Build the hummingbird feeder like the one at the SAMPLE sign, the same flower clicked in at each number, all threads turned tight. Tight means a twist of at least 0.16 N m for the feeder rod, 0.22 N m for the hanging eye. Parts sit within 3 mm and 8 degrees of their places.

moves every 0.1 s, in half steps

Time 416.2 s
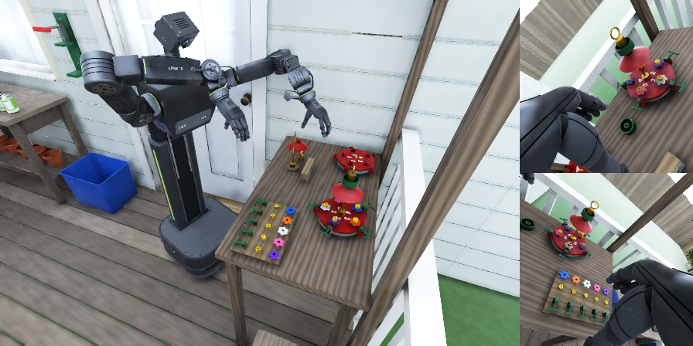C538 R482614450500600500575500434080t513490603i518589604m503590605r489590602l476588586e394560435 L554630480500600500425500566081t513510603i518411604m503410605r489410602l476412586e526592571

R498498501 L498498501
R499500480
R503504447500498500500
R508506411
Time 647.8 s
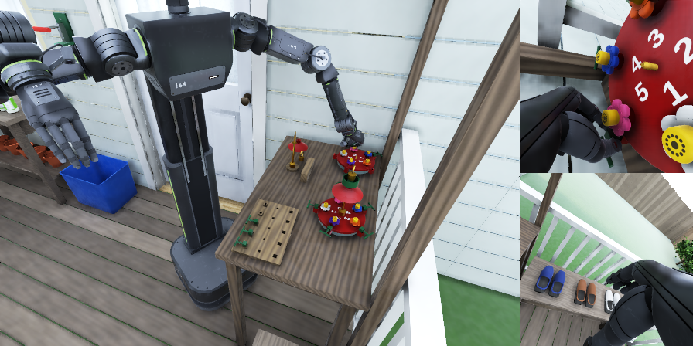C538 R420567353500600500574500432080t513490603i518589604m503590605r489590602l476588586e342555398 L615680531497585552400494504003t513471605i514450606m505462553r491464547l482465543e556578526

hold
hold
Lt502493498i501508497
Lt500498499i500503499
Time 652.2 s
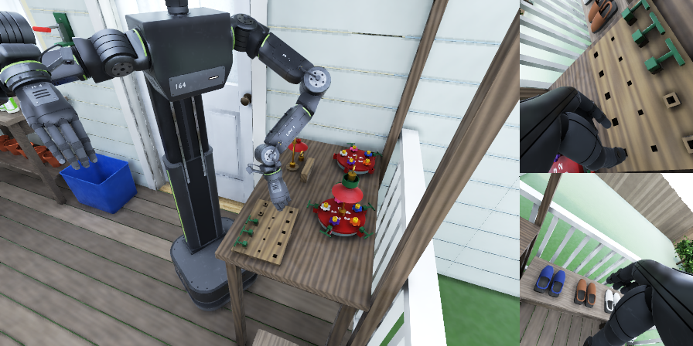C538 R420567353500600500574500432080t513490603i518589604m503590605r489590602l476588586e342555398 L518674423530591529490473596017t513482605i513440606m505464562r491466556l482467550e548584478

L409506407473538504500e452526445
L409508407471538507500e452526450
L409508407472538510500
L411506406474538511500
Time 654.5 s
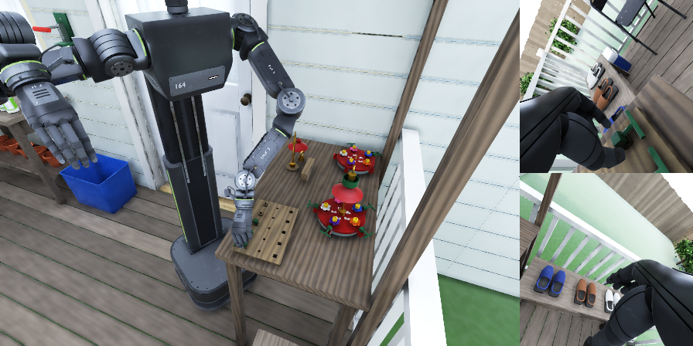C538 R420567353500600500574500432080t513490603i518589604m503590605r489590602l476588586e342555398 L488683389523597488534503594017t513482605i513440606m505464562r491466556l482467550e527595461

L501522503
hold
hold
hold
L501500503t500495500i500504500
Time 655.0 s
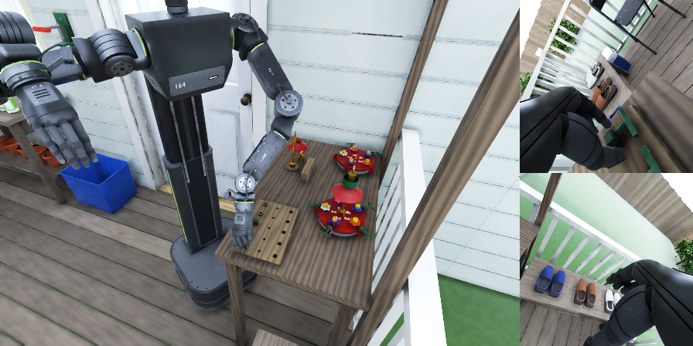C538 R420567353500600500574500432080t513490603i518589604m503590605r489590602l476588586e342555398 L488685389523597488534503594017t513481605i513440606m505464562r491466556l482467550e525597462

Lt500493500i500506500
Lt500493500i500506500
Lt500494500i500507500
Lt500494500i500507500
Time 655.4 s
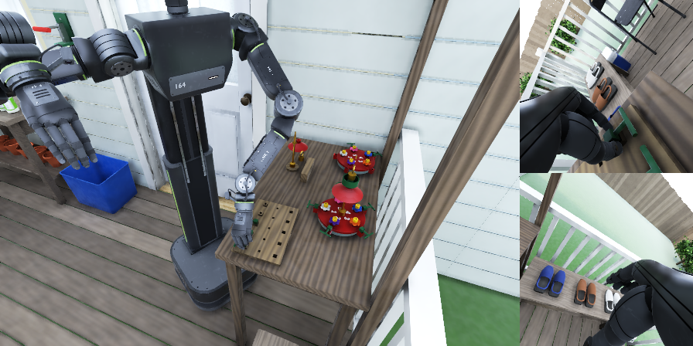C538 R420567353500600500574500432080t513490603i518589604m503590605r489590602l476588586e342555398 L488685389523597488534503594006t513474605i513448606m505463562r491466556l482467550e525597462

Lt500497499i500504499
Lt501494498i501505498m500500499r500500499l500500499
Lt501490496i502508496m500500497r500500497l501500498
L499494502
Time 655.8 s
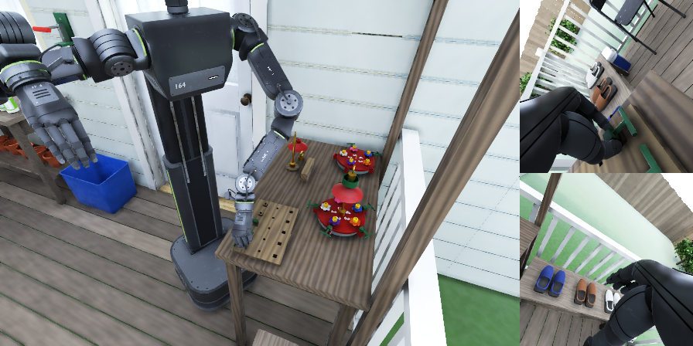C538 R420567353500600500574500432080t513490603i518589604m503590605r489590602l476588586e342555398 L489685389523597488534503594003t513472604i514450605m505463561r491466554l482467549e525597462

L501470503i501508497m500500497l501500498
L505444507m500500497r500500498l501500498
L535436528r500500498e562454515
L568446551m500500497r500500498l500500498e580452537
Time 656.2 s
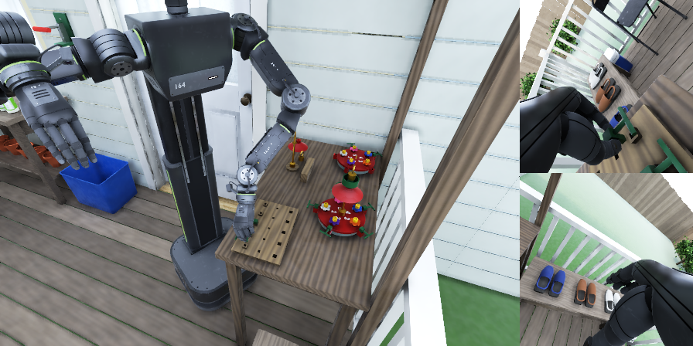C538 R419567353500600500574500432080t513490603i518589604m503590605r489590602l476588586e342555398 L492676392523596488534503594003t513472604i513450605m506463557r492466551l483467547e531592463

L598462572e589454563
L609474580m500500497r500500498l500500498e585460579
L613484586501500503500e578462588
L612486588m500500498r500499498l500499498e569462593
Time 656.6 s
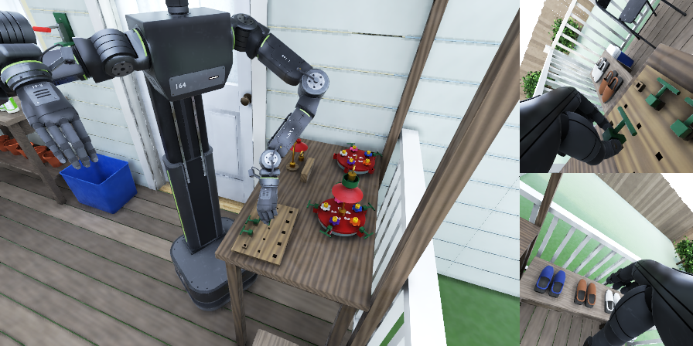C538 R420567353500600500574500432080t513490603i518589604m503590605r489590602l476588586e342555398 L511671405523597488534504594003t513472604i513450605m506463554r492466549l482467544e546585476

L611486590
L610486592
L609488593502502501500m500499499r500499499l500499499
L606488596
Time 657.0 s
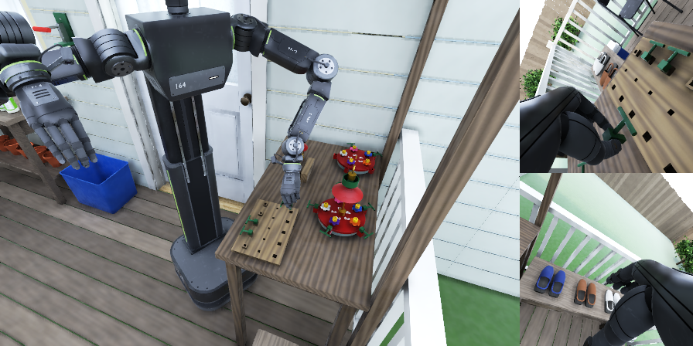C538 R420567353500600500574500432080t513490603i518589604m503590605r489590602l476588586e342555398 L531669422522597488535504594003t513472604i513450605m506463553r492465548l482466543e556578495

L602490599
L598492601
L594494606
L590496608
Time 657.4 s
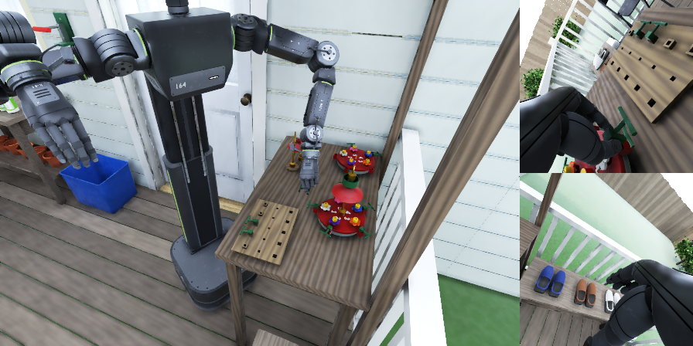C538 R420567353500600500574500432080t513490603i518589604m503590605r489590602l476588586e342555398 L548668440522597488535504593003t513472604i513450605m506462553r492465548l482465543e560572514

L585498613
L582500615502502501500
L579498616
L576500617
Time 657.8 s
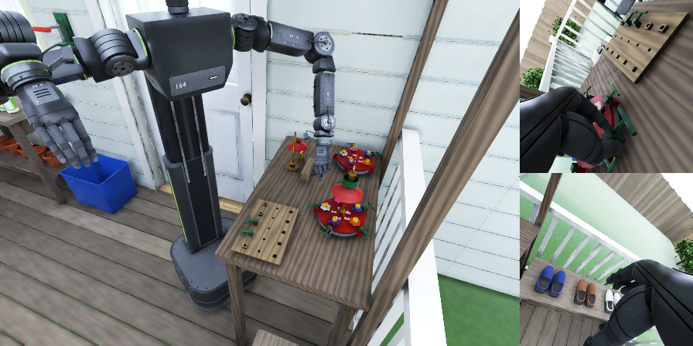C538 R420566353500600500574500432080t513490603i518589604m503590605r489590602l476588586e342555398 L563667460521597488536503593003t513472604i513450605m506462553r492465548l482465543e558568530

L573498619
L569498622
L567498626500500500500
L565498626
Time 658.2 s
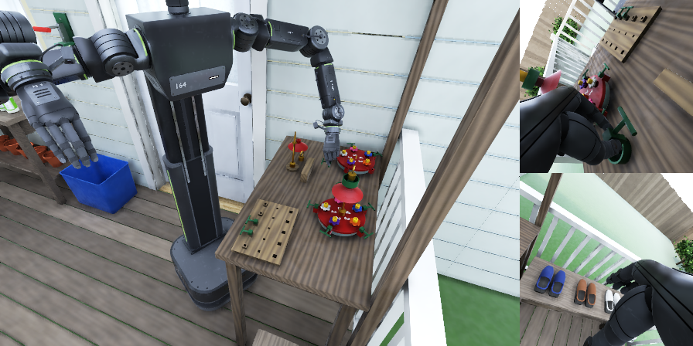C538 R420566353500600500574500432080t513490603i518589604m503590605r489590602l476588586e342555398 L576667482521597488536503593003t513472604i513450605m506462553r492465548l482465543e554565542

L560500626
L557500627
L557502627502502501500
L553504623
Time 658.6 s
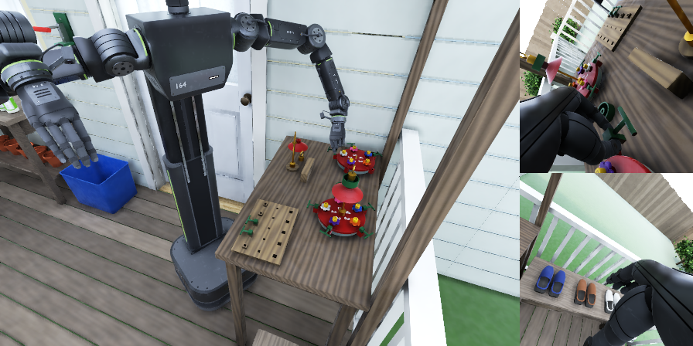C538 R420566353500600500574500432080t513490603i518589604m503590605r489590602l476588586e342555398 L587667505520597488537504593003t513472604i513450605m506462553r492465548l482465543e552563547

L540518596
L526530563
L513528532
hold
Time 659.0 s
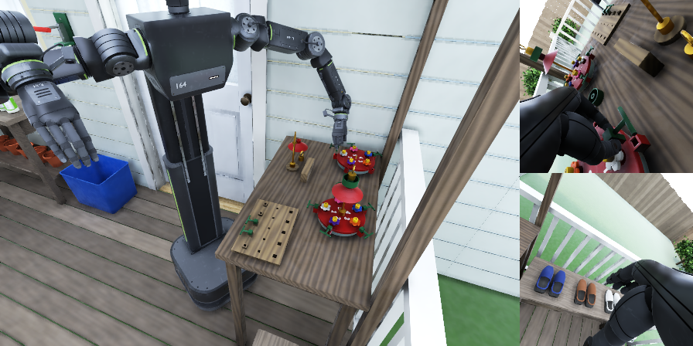C538 R420566353500600500574500432080t513490603i518589604m503590605r489590602l476588586e342555398 L592672516520597488537504593003t513472604i513450605m506462553r492465548l482465543e552569544

hold
hold
hold
hold
L497500501
